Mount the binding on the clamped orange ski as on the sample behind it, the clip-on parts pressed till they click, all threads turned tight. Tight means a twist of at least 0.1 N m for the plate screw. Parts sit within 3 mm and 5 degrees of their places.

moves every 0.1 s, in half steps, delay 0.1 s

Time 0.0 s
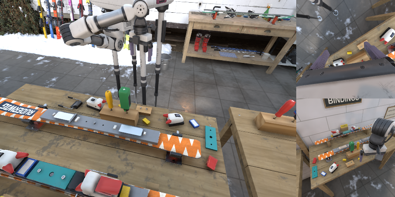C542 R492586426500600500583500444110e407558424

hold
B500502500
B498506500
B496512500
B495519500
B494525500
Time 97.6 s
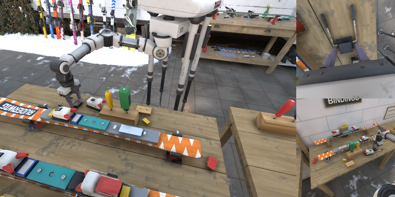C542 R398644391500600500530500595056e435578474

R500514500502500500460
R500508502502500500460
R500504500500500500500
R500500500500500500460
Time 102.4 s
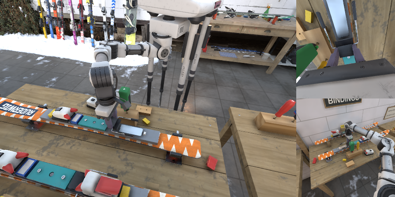C542 R467620338501600499480499402041e449577426

hold
R500510500502500500500
R500520500502500498500
R500524500
R500520500
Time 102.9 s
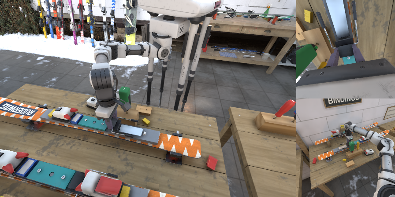C542 R467622338501600500480500402041e449578425

R502512498
R507508497
R505508497
R502512500
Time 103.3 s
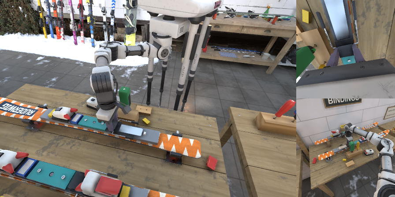C542 R468625337501600500480501402041e449579425

R500508500
hold
hold
R500504500502500500513
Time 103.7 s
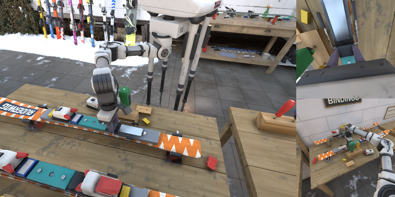C542 R468626337501600500480500402041e449580425

hold
hold
R500504500
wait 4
R500490500
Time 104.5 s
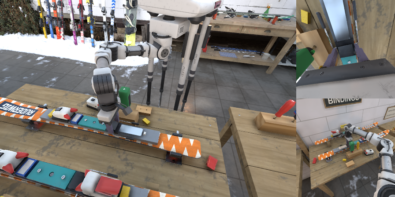C542 R468626337501600500480500402054e449580425

R498474502500500500512
R487450505500502500500
R470436514
R443448529500504500500
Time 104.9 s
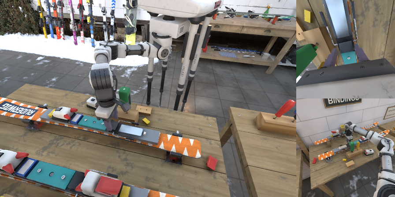C542 R466620338501600500479500402058e449577425

R414470541500508500500e476496544
R395488554500510500500
R389496563500510500500
R396498578500510500500
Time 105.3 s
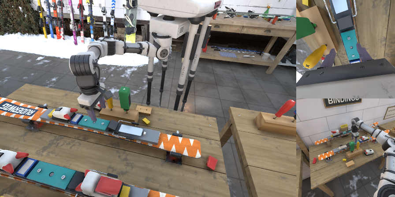C542 R449614346501600500474500403066e445575433

R407498591500510500500e471480592
R427498607500510500500e473474609
R445498617500510502500
R463506621500510502500
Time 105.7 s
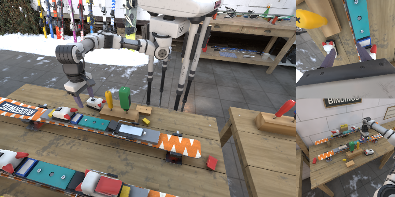C542 R431613365501600500467500405066e439572451

R474516615502508500500
R482532596502506498500
R487544571502504500500
R493558543500504500500
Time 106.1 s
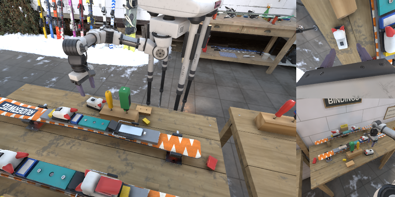C542 R426618387500600500462500407066e436573474

R497566526
R498558512
R499542504
R500524500
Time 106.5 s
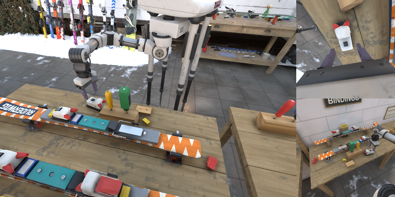C542 R425629391500600500461500408066e435579481

R500514500
hold
hold
hold
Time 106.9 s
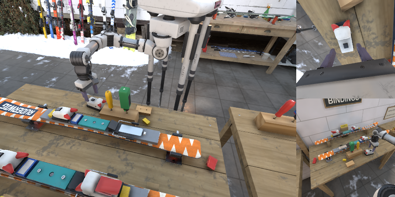C542 R425632391500600500461500408066e435581482

R500512498
R498528498
R500550498
R500560500502500500500
R500554500
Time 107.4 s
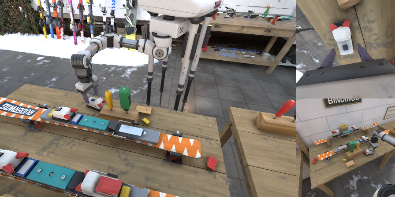C542 R425637391500600500461500408066e434583481

R500538500500500500460
R500522500500500500460
R500510500500500500460
R500504500500500500460
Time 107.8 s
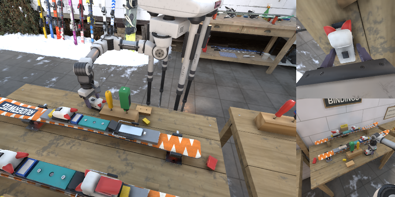C542 R425646391500600500461501408058e434587481

R500502500500500500460
R500502500500500500490
R500502500500500500490
R500502500500500500490
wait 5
R500486500
R500468500
R501432496500502500500
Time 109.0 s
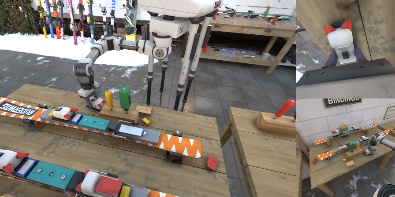C542 R425645391500600501461501408047e434587481

R504402493500506500500
R509386477500514500500
R516390461498526500500
R528416436498544500500
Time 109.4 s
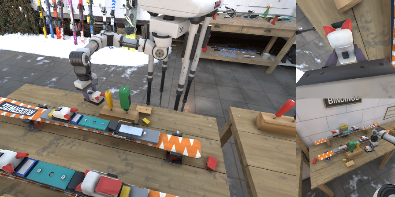C542 R425631390500600501459500409047e435579479

R534442415500558500500
R539468402500566500500
R542482398500570500500
R542490398500572500500
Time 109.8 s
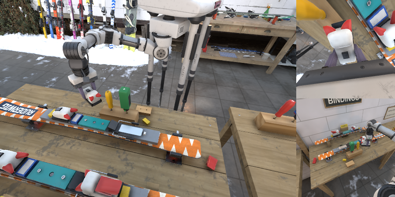C542 R432615374500600501428500431047e437570463

R542488396498572500500
R544488399498572500500
R547488404498572502500
R551490413500572502500
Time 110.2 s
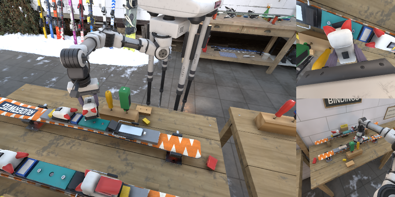C542 R441613354501600501403501475047e443567443

R558490420500572500500
R567488432498572500500
R575488442498572502500
R583488454500572502500
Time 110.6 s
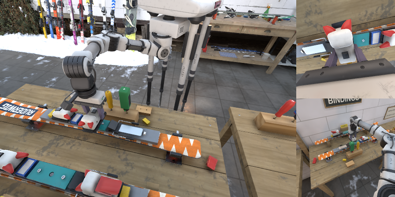C542 R451612339501600501402501518047e452565427

R589488463500572500500
R597488475498572500500
R603486485498572500500
R610488490500572500500
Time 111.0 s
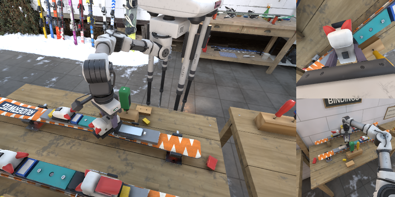C542 R470610330500600500427500568047e459562419

R612488491500572500500e530490474
R612488493500572500500e528500471
R609490494500572498500
R606496493500570498500e533500468
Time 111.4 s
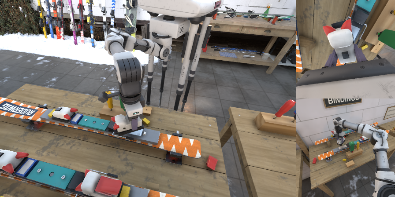C542 R493607329500600500468500595047e465559415

R597506494500564500500e532510466
R579526494500550500500
R554544495500536500500
R527546497498520500500
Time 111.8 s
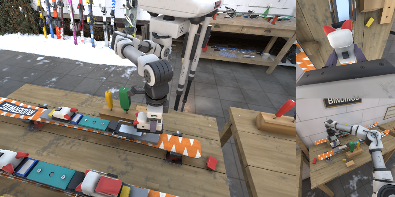C542 R512609328500600500511500599047e471560408

R510538500500508500500
R502524500
R500512500500500500500
hold
